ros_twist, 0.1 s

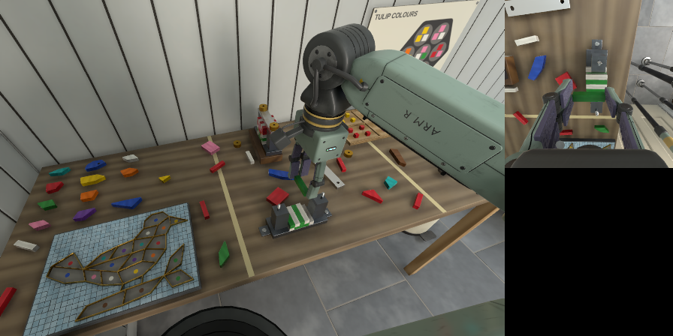R 505 -226 130, 1 1 -100, -100 -1 -1, 49. Base. Camera 233 -25 486, 67 -21 -71, -30 -95 0

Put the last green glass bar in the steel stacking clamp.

twist: {linear: {x: -0.045, y: -0.052, z: 0.000}, angular: {x: 0.00, y: 0.02, z: -0.05}}
gripper: {position: 0.043}
cmd_vel: {linear: {x: 0.000, y: 0.000}, angular: {z: 0.00}}
